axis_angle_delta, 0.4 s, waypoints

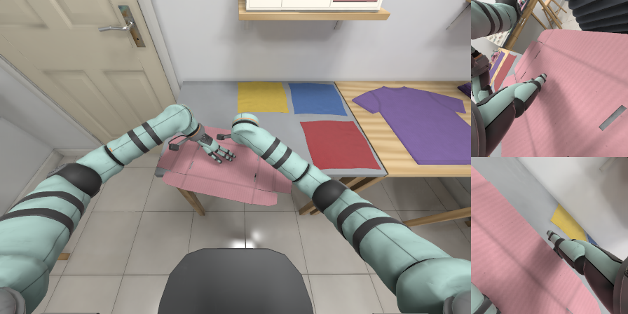R 583 -33 775, 0 0 -100, 98 -21 0, 0, tips 54 80 67, 19 69 88, 4 71 94. L 525 98 762, 14 11 -98, 20 97 14, 26, tips 47 -87 62, 23 -121 81, 3 -130 83. Base. Head 0 45. Camera 180 1 1281, 54 0 -84, 0 -100 0

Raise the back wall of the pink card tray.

right position: -1.5 0.3 1.2; thumb: 0.0 0.0 0.0; index: 0.1 -0.2 -0.1; middle: 0.0 0.0 0.0
left position: 0.0 0.1 -0.4; rotation: 1.00 -0.06 0.01 1.9; gripper: 1.2; thumb: 0.0 0.0 0.1; index: -0.1 0.1 0.2; middle: 0.2 0.7 0.9
base: 0.0 0.0 0.0
